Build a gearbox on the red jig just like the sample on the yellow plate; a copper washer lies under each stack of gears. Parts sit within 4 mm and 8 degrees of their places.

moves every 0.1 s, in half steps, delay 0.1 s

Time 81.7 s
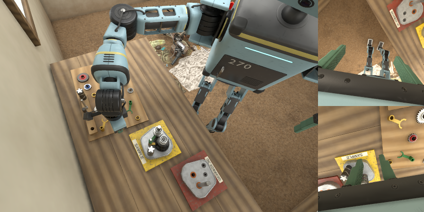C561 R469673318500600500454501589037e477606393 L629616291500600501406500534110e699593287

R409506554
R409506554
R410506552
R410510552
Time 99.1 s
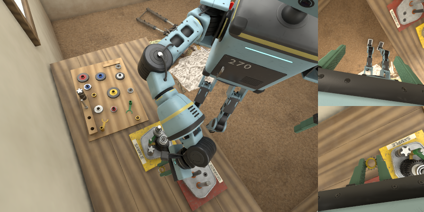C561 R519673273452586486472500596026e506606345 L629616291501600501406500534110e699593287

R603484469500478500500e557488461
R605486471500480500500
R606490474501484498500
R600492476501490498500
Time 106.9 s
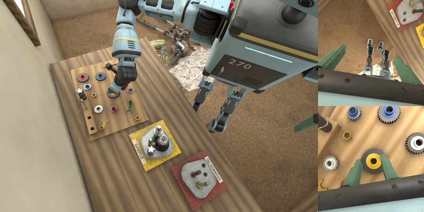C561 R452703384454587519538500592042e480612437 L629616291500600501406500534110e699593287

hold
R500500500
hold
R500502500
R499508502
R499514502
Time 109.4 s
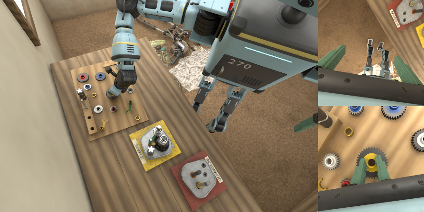C561 R452705379454587518537500593023e478613432 L629615291500600501406500534110e699593287

R513466399502488501500
R516472396499486502500
R519474395499484502500
R523476395500482500500
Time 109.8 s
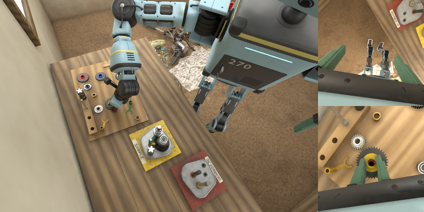C561 R456698357452587514529500596023e476613418 L629616291501600501406500534110e699593287

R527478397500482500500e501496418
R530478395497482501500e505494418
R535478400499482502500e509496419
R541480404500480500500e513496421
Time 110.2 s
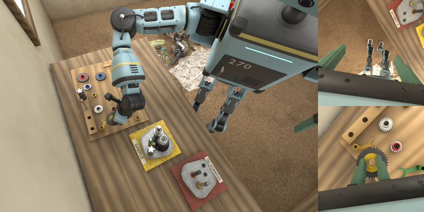C561 R463693331450586507513500599023e477613396 L629616291501600501406500534110e699593287

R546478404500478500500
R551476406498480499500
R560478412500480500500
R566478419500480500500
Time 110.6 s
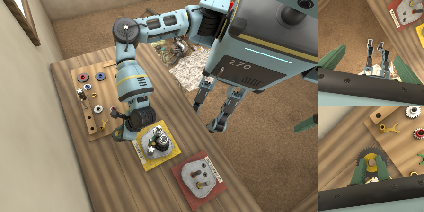C561 R472689313450587500500500600023e480612383 L629615291501600501406500534110e698594287

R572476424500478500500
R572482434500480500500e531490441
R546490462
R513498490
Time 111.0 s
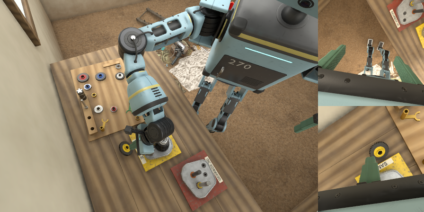C561 R488684297450587492485500599000e487611368 L630615291500600501406500534110e699593287

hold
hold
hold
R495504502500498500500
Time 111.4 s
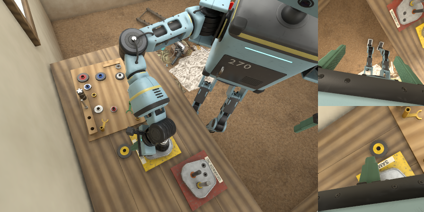C561 R488684297451587493485500599000e487611368 L629616291501600501406500534110e699593287

R485512505500494500500
R475532509500484500500
R468552511500476500540
R467562512500470500540
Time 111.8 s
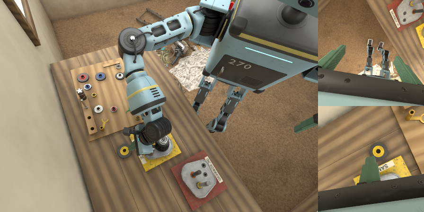C561 R484689298451587489477500597000e485612370 L630616291500600501406500534110e699593287

R468560509498468499540
R470556509498474499529
R475550509500480500500
R485538505500488500500e500510504
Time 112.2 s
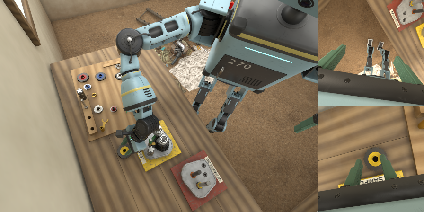C561 R477702300455587479457500590041e483617376 L629616291500600501406500534110e699593287

R493524501e501504498
R498510499
hold
hold
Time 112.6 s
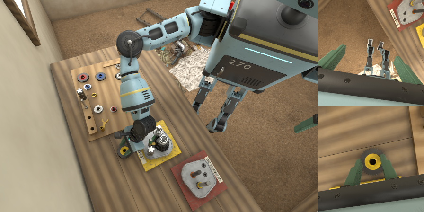C561 R475707301456587477454500589041e483619377 L630616291500600501406500534110e699594287

hold
R499508502
R497516501
R498524499
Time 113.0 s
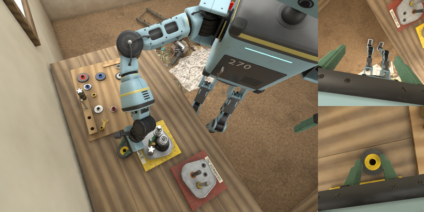C561 R475708301456587477454500589041e483620377 L630616291500600501406500534110e699594287

R500526500
R502522501
R500512500
R500506500
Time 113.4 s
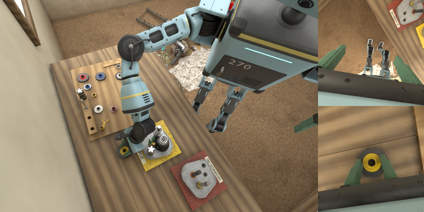C561 R475713301456587477454500589041e484622376 L629616291500600501406500534110e698594287

hold
hold
R500502500500500500460
hold
hold
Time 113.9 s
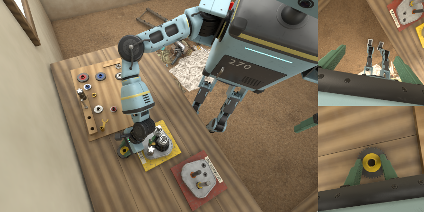C561 R475713301456587477454500589038e484623375 L630616291500600501406500534110e698594287

hold
hold
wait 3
R500484500
R502466501
